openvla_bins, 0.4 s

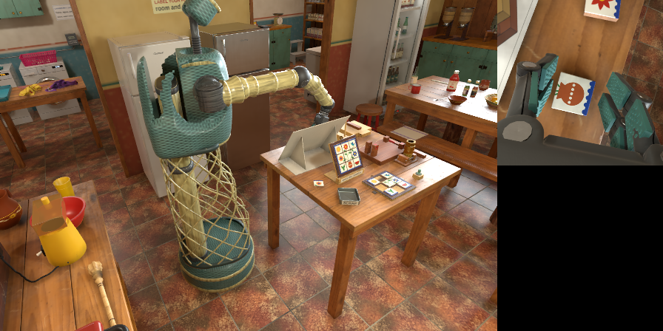R 460 -209 2089, -33 90 29, -55 -43 72, 64. Base. Camera 1001, -5 -85 -53

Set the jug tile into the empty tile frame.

128 135 132 128 128 128 145 128 128 128
